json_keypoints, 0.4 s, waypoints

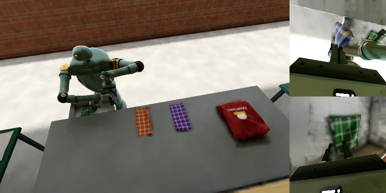R 386 -75 717, 1 -49 -87, 1 -87 49, 28. L 397 173 960, -1 0 -100, -2 -100 0, 4. Base. Camera 1292 386 1955, -62 6 -78, 16 99 -4
{"right": {"points": [384.6, -16.8, 821.8, 385.5, -53.9, 705.2, 386.1, -96.2, 728.7]}, "left": {"points": [397.3, 172.6, 1080.0, 396.3, 161.3, 959.9, 396.7, 184.9, 960.0]}, "base": [0.0, 0.0, 0.000]}

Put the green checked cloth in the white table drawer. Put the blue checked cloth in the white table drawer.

{"right": {"points": [386.8, -33.8, 878.7, 387.2, -47.1, 756.2, 386.8, -100.3, 775.0]}, "left": {"points": [397.2, 172.4, 1080.1, 396.2, 160.4, 960.0, 396.6, 185.5, 960.2]}, "base": [0.1, 0.1, 0.000]}
